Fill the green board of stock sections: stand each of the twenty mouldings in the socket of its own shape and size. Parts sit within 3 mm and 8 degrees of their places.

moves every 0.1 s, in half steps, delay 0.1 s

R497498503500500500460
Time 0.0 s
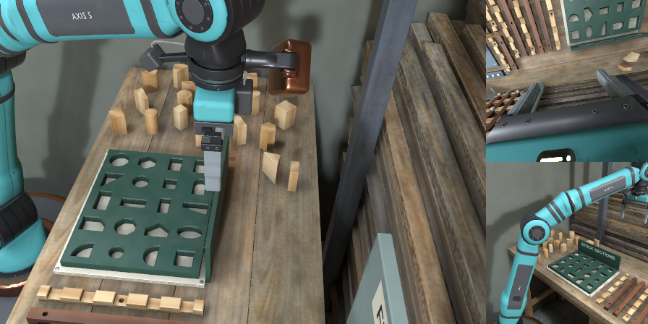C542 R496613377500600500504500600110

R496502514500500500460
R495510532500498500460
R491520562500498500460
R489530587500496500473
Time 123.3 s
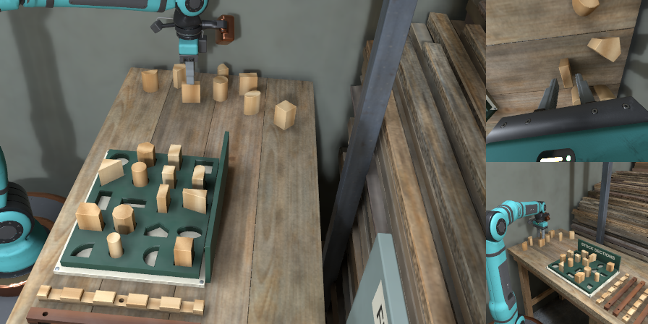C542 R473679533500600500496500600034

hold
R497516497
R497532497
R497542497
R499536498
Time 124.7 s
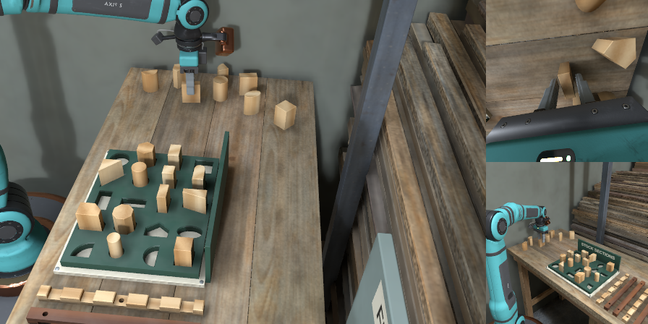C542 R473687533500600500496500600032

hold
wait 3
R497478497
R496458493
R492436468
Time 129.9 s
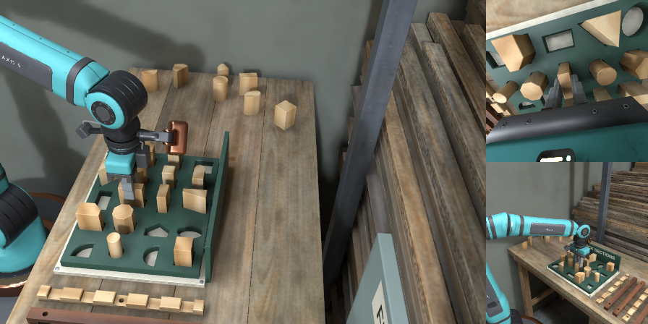C542 R450684427500600500508500600018

R498510501
hold
hold
R498502501500500500520
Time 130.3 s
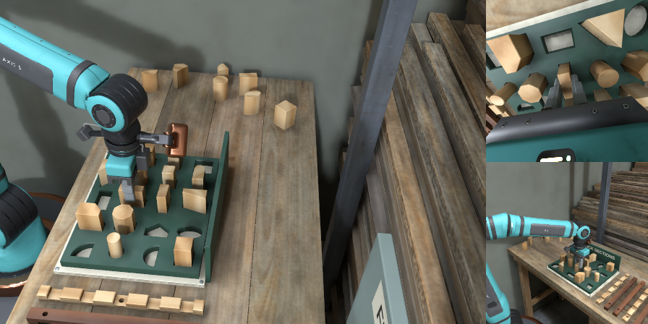C542 R450685427500600500508500600018

hold
hold
hold
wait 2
R500478500
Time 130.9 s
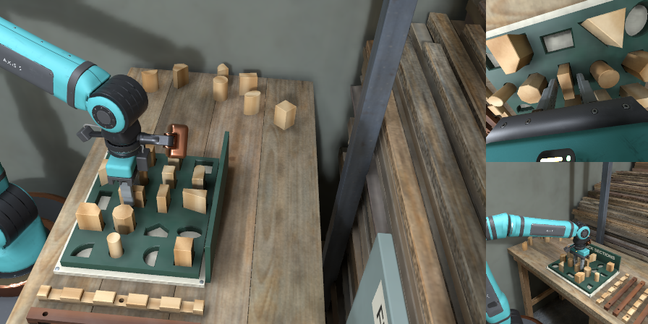C542 R450686428500600500508500600038

R501458502
R509432514500498500500
R518422529500494500500
R538432559500490500500
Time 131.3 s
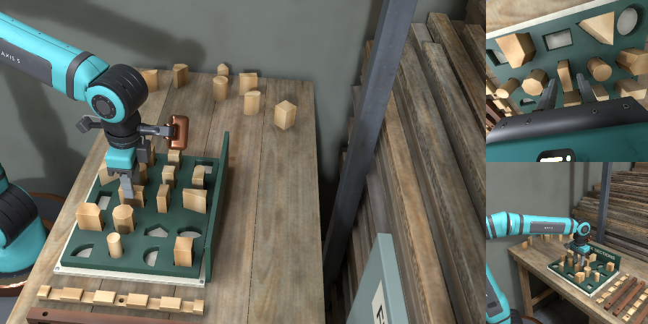C542 R451679428500600500508500600038

R554454585500486500500
R567478603500482500500
R571494612502480499500
R574502612502480499500
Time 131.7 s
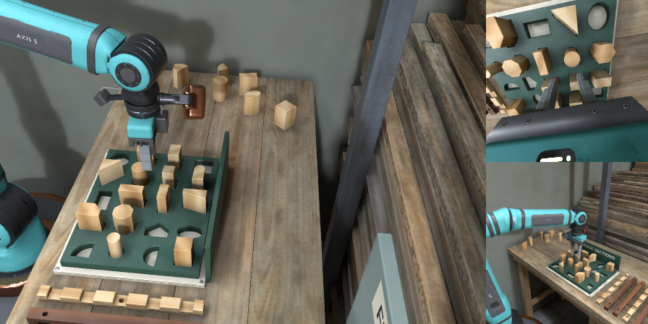C542 R460671442500600499500501600038

R576506614502480499500
R573506614503482500500
R573506614503482500500
R573506614502482499500
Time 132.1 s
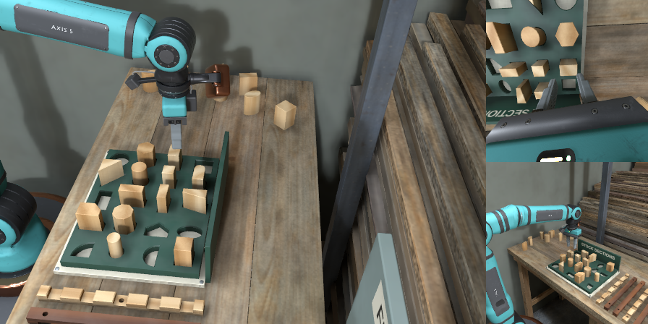C542 R473672460500600500489500599038

R574504612502480499500
R574506612502480499500
R576504614502480499500
R576506614502480499500
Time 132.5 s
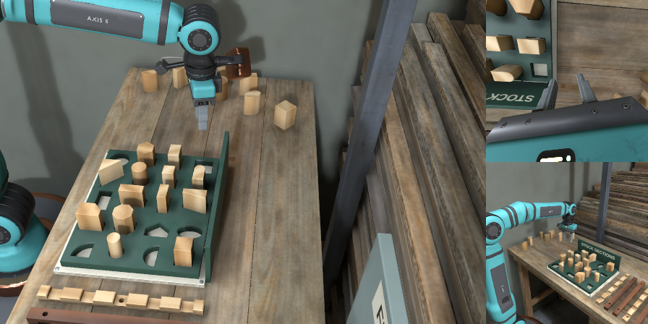C542 R485673479500600500478500597038

R574506612502480499500
R574506612502482499500
R574506612500482500500
R574508612500482500500
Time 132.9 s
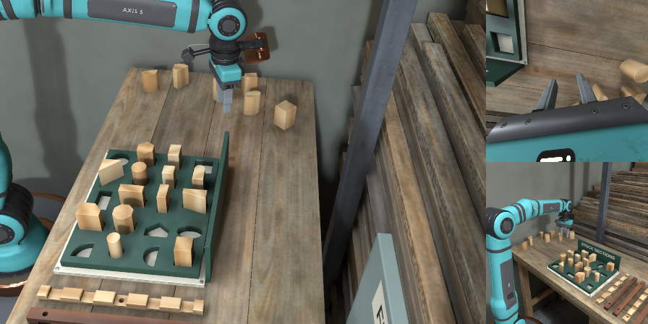C542 R498674497500600500467500594038

R572508609501480502500
R566512599503482500500
R557514585502484499500
R541518562502490499500
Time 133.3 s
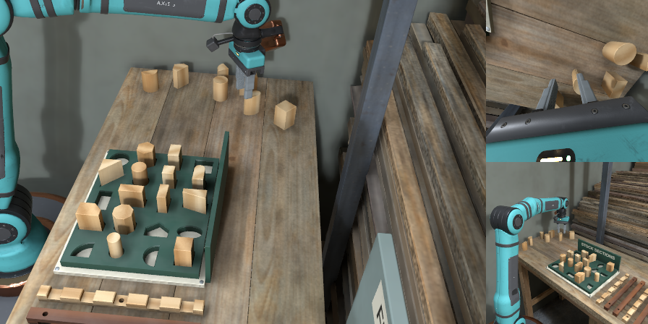C542 R510676515499600500457500590038

R526518541502494499500
R511514520
R504506507502498499500
hold
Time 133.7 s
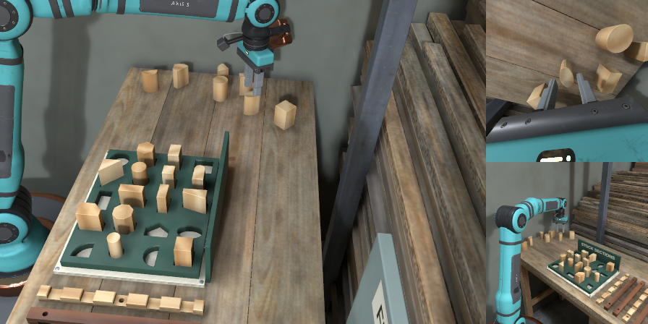C542 R515679522500600500454500589038

R499498498
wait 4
R496496495
hold
hold
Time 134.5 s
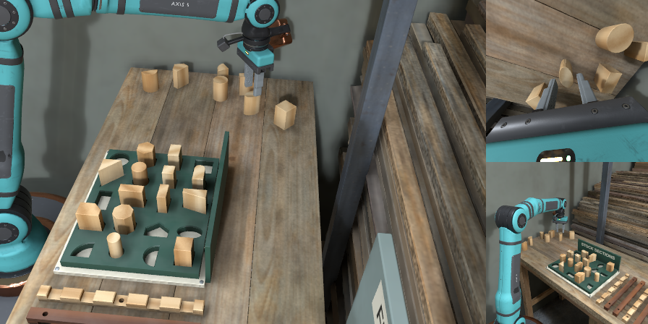C542 R515679522500600500453500588038

hold
hold
R499516498
R499532498500498500500
R500542500
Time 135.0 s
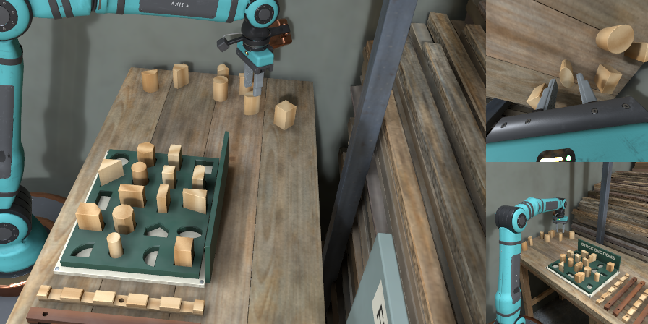C542 R515680522500600500453500588038

R499536498
R499524498
R499514498
R499508498
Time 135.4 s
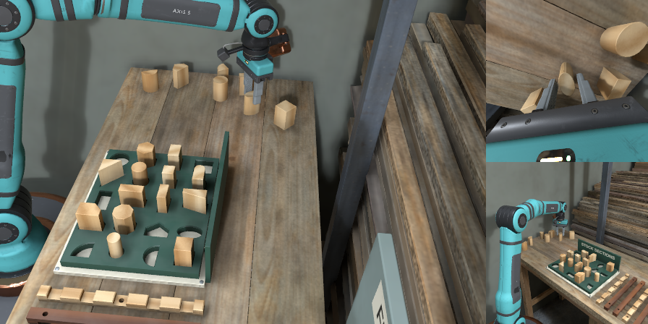C542 R515686522500600500452500588038

hold
hold
hold
R499496498500500500462
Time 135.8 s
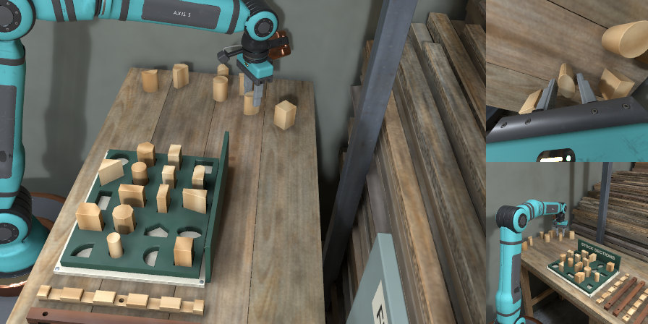C542 R515688522500600500452500588038

hold
hold
hold
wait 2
R497476497
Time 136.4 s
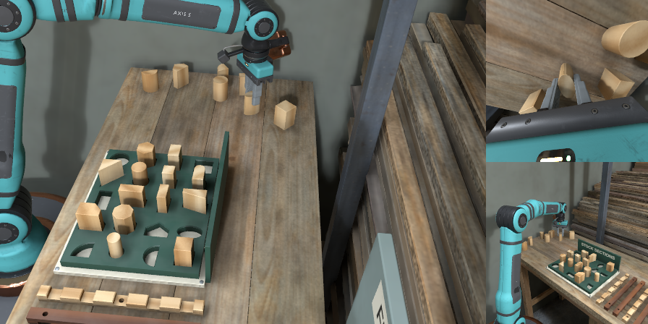C542 R515688522500600500452500588027

R497452497
R496420493
R495396488500502500500
R490382472500504500500
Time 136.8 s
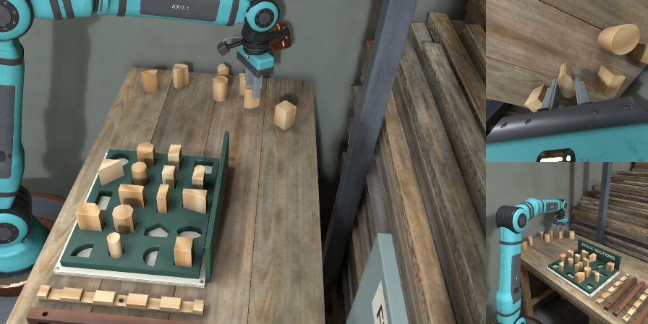C542 R515680522500600500452500588027

R485378453500508500500
R476392424500510500500
R472414399500514500500
R465448379500516500500
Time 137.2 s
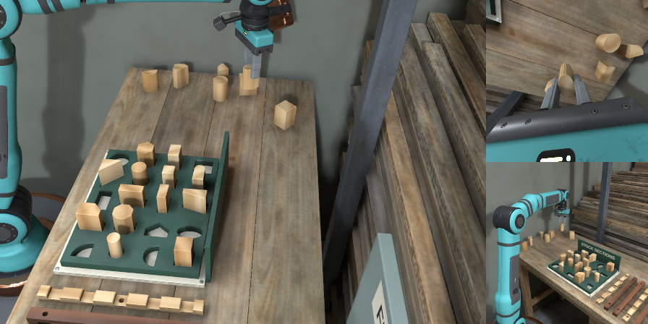C542 R512661513500600500456500590027

R462472368500520500500
R458490364500520500500
R459496362499520498500
R459498362497520500500
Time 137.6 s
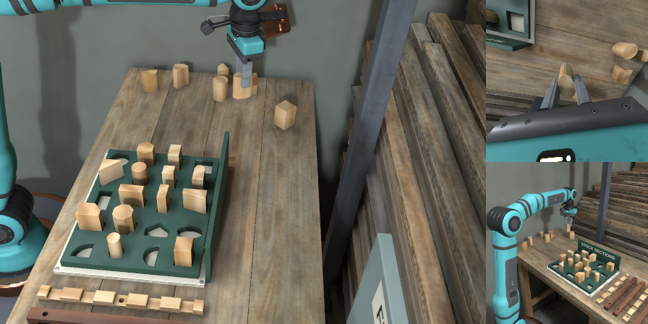C542 R506656492500600501466499594027

R459498362497520500500
R459498362498520501500
R459498362500520500500
R459498362500520500500
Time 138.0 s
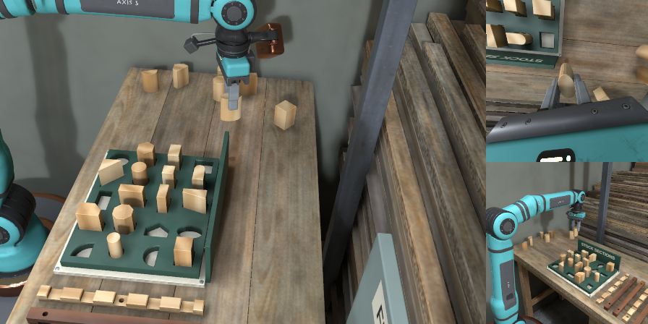C542 R500656470500600501477499597027

R459498362497520500500
R459498362497520500500
R459500362497520500500
R459500362498520501500
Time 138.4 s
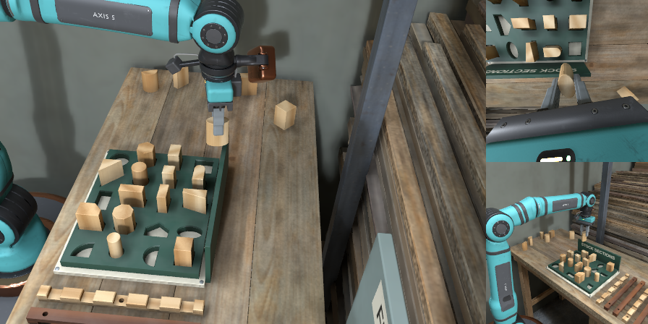C542 R493656447500600501489499599027

R459500362498518501500
R459508365498518501500
R460524370497518500500
R464554384497516500500
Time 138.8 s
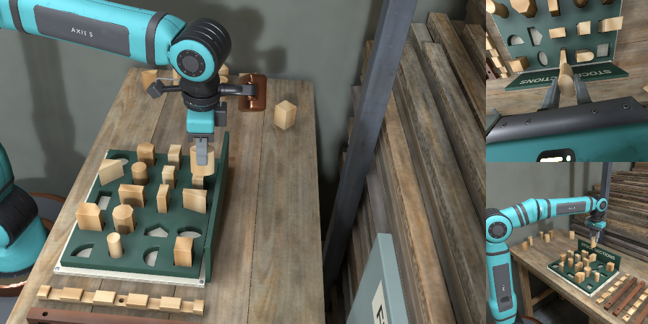C542 R487657424500600501500499600027

R471580405497514500500
R481596436
R488596463500506500500
R493580485
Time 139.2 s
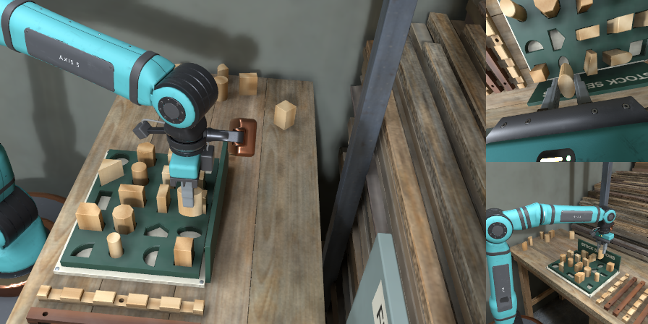C542 R482670409500600501507499600027

R496558495
R499532498
hold
R498502501
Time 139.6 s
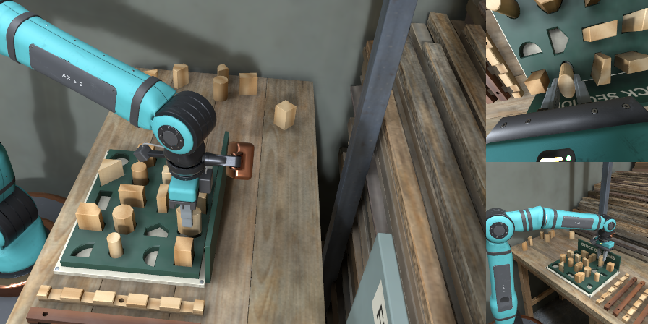C542 R482680408500600501508499600027

hold
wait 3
R498496504
R499498506
hold
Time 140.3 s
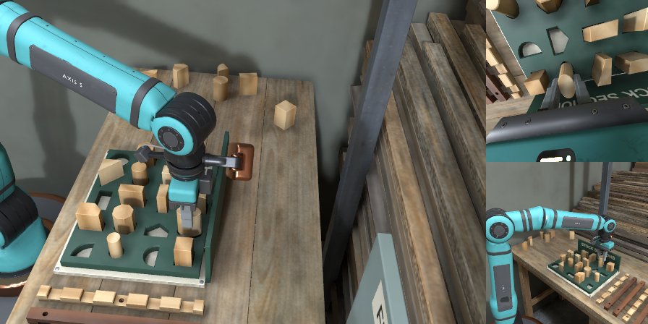C542 R482680408500600501508499600027

hold
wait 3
R496500501
R496504501
R497510503
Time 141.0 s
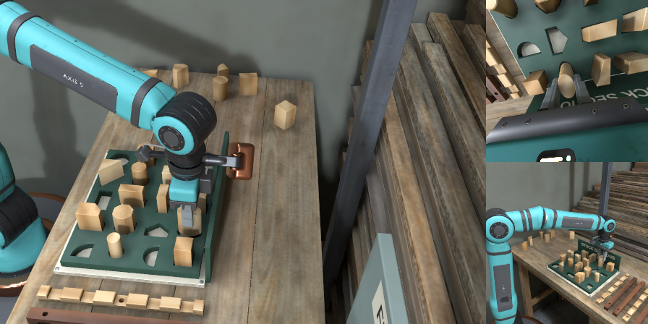C542 R482680408500600501508499600027

R498512501
R498512501
R498512501
R498512501
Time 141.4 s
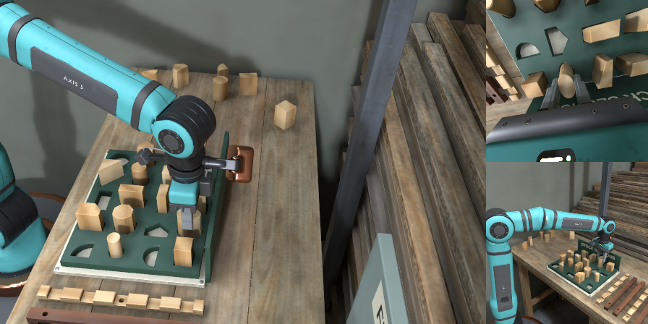C542 R482682408500600501508499600027

R498512501
R498512501
hold
hold
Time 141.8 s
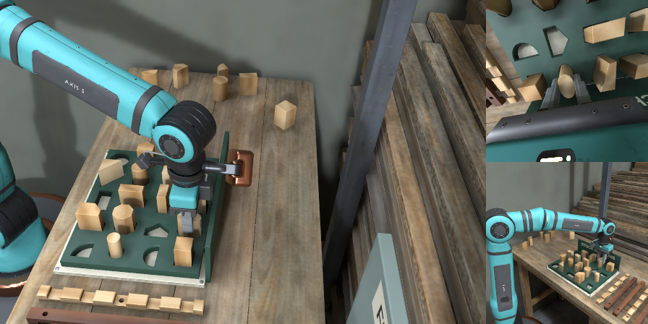C542 R482685408500600501508499600027

hold
R498502501500500500522
hold
hold
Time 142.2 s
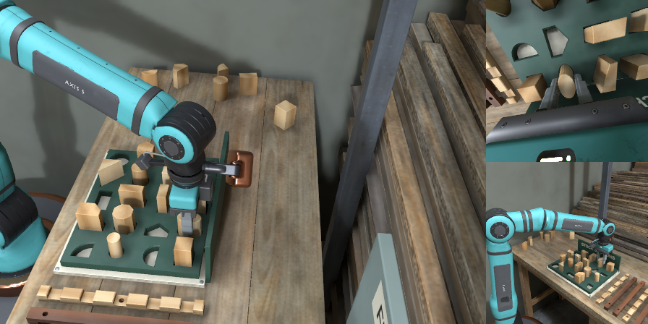C542 R482685408500600501508499600041

hold
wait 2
R498476501
R499454506
R506424516499496498500
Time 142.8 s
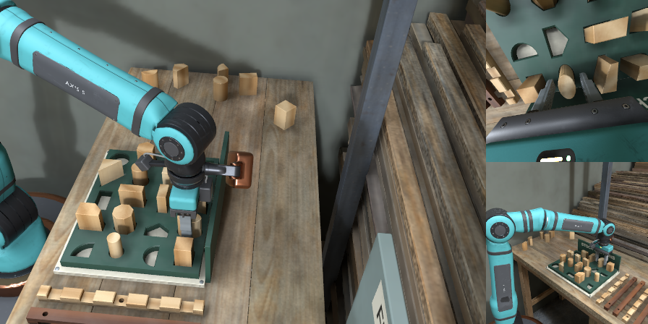C542 R482685408500600501508499600049

R514408533499492498500
R530410561500486500500
R544426588500480500500
R557452611500474500500
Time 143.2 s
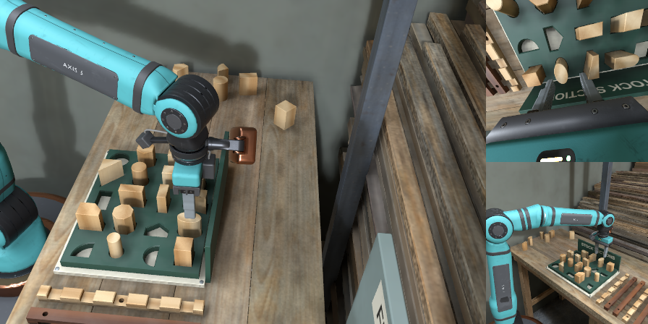C542 R484672412501600500504500600049

R563474621500470500500
R566490627500470500500
R566498627500470500500
R565500630500470500500
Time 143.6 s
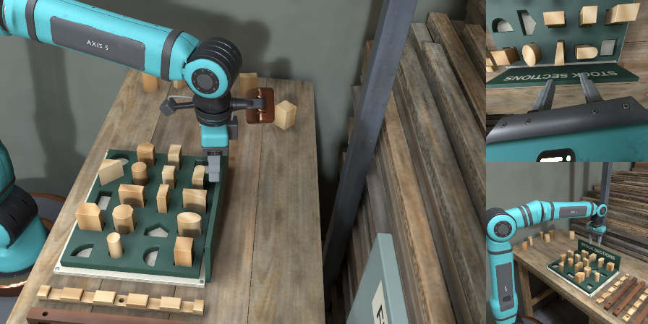C542 R494666431500600500489500599049

R565500630502470499500
R565500630503470500500
R566498627502470499500
R566500627502468499500
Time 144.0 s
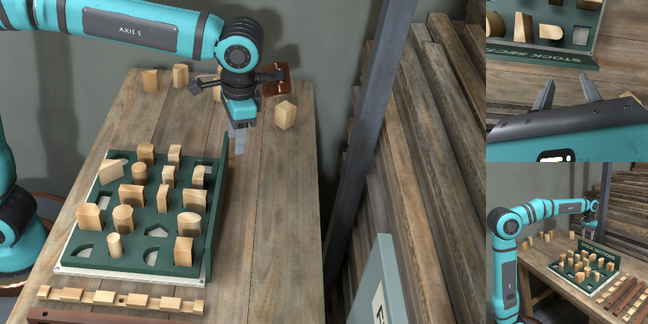C542 R505666452500600499472501596049

R566500627502468499500
R566500627503470500500
R567500629502470499500
R568500628500470500500
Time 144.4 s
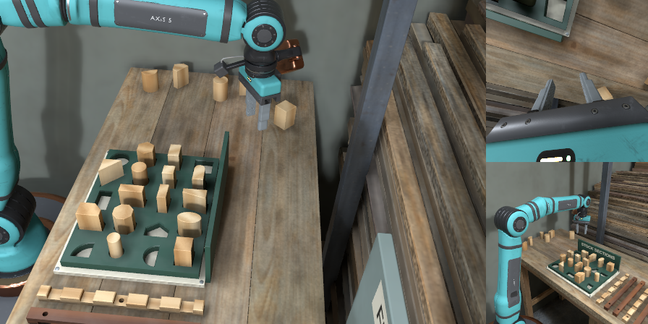C542 R517666473500600500455500589049

R566502627500470500500
R564510626500470500500
R561524618503472500500
R550544599502476499500
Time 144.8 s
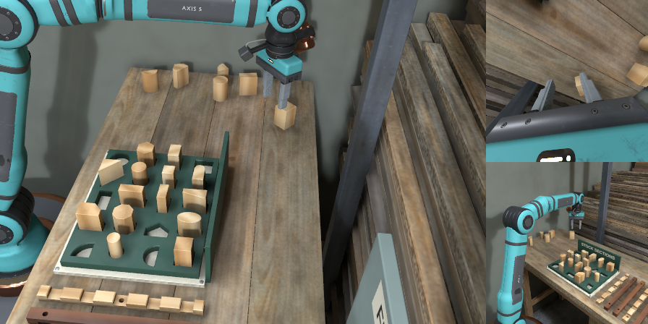C542 R528667494500600499441501580049

R538556575502482499500
R521558545502488499500
R512548521
R502528506
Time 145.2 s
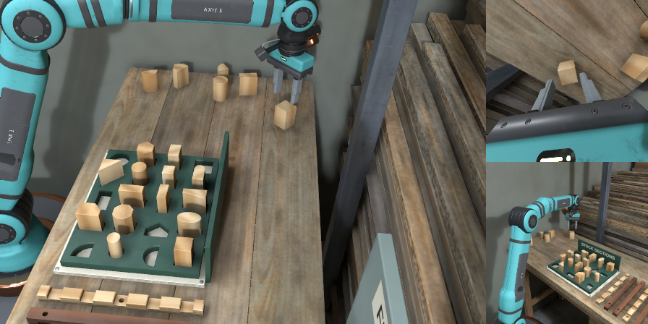C542 R536676509500600499431500573049

hold
hold
R499498498
hold
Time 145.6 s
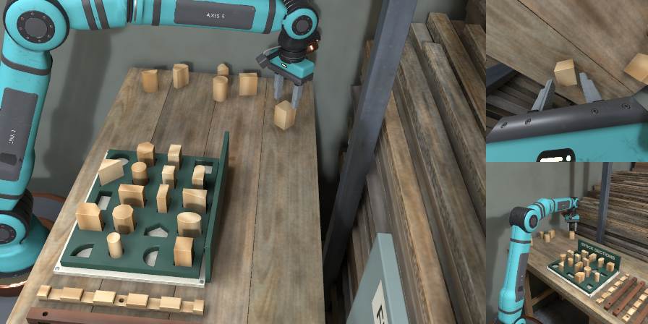C542 R536680510500600500431500572049

hold
hold
hold
R496496495
R498496494
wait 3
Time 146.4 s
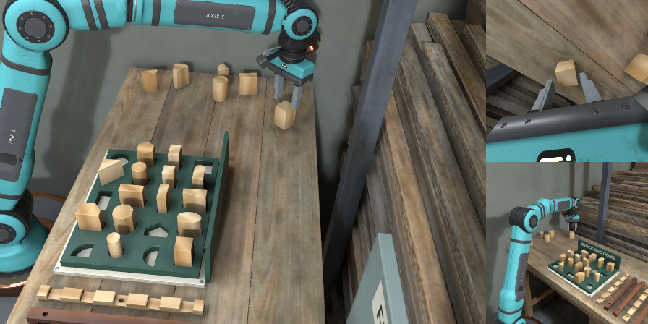C542 R536679509500600500431500572049

R497516500
R497532500
R497542500
R499536498
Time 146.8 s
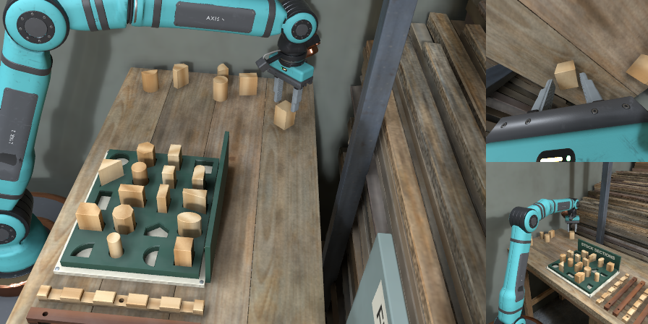C542 R536683509500600500431500572049

R499524498
R499514498
R499508498
hold
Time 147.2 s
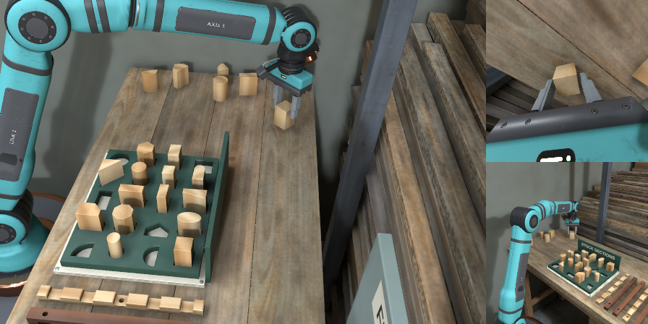C542 R537687509500600500431500572049

hold
hold
R497496500500502500460
R497496500500502500460
R497496500500500500460
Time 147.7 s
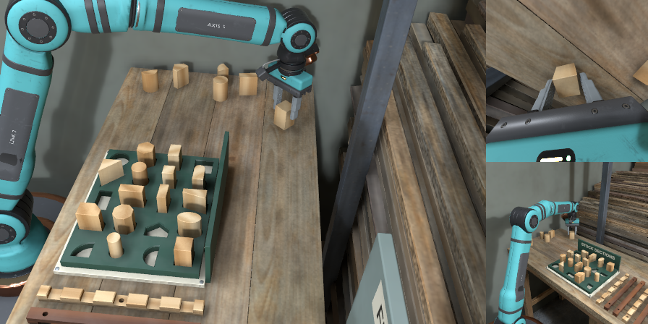C542 R537688509500600500431500572041

hold
hold
hold
R497478497
R492458494500498500500
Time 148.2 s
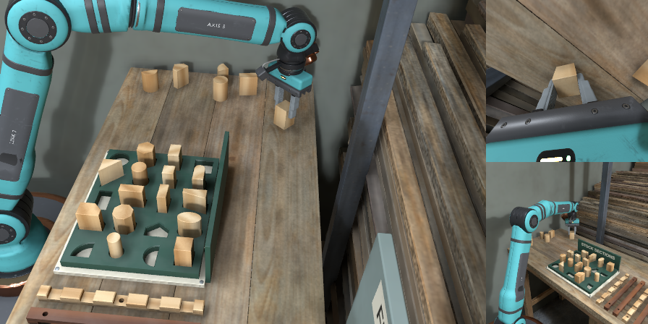C542 R536688509500600500431500572038

R475436476500492500500
R456426456500484500500
R435422434500474500500
R423426419500470500500
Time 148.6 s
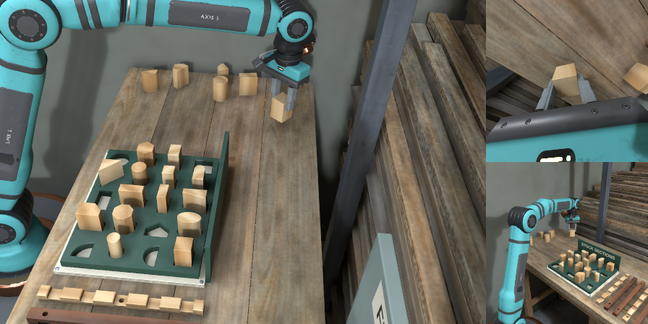C542 R532678505500600500427500568038

R415432412500466500500
R414438411500466500500
R412440409500464500500
R412440409500464500500
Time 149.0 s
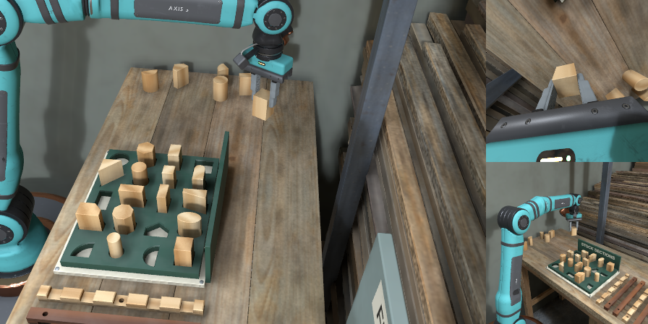C542 R519667491501600500415500553038

R412440409498464501500
R411438410498466501500
R411444410498464501500
R409454409500464500500
